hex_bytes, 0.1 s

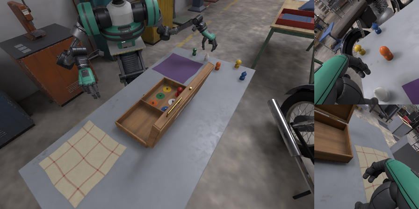R -356 533 567, 4 100 -8, 34 -9 -94, 50, tips 15 14 124, 24 80 125, 6 80 125, -10 40 66, -22 39 60. L 365 575 1057, 8 100 -6, -84 10 54, 51, tips 15 -14 124, 24 -79 125, 6 -80 125, -10 -40 66, -21 -39 60. Base. Camera 681, -4 75 66, 100 5 0

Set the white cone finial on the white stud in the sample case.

8008008008008008007828008008008008008008008008008008008008008008007FB8027FE80080B7FA775800800800800800800800800800800800800800800800800800800
